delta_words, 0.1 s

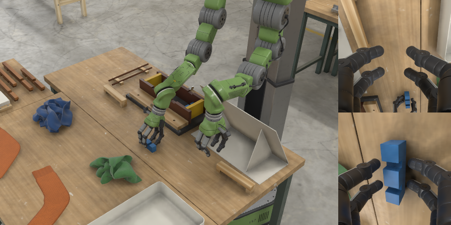R -87 1249 1442, -30 92 -25, 72 39 58, 38, tips 19 -27 146, 18 27 146, -18 27 147, -18 -27 147. L 162 1053 1182, 0 100 0, -85 0 -53, 30, tips 19 23 146, 18 -23 146, -18 -23 147, -18 23 146. Base. Camera 1273, 0 60 80, 100 -1 0

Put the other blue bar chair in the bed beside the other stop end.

R right 0 tipaway 0 close 2t500502500i500498500m500497500r500503500 L right 0t500500500i500500500m500500500r500500500 B500500500
